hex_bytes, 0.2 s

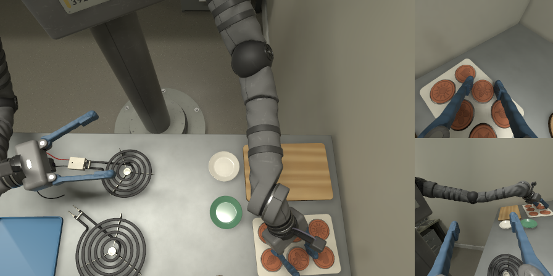R -236 598 194, 93 7 36, 35 13 -93, 124. L 239 793 -55, 45 72 -53, -76 0 -65, 52. Camera 826, 0 94 33, 100 0 0

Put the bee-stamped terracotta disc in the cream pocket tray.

8008008008008008000007F57FE8088008008009C0
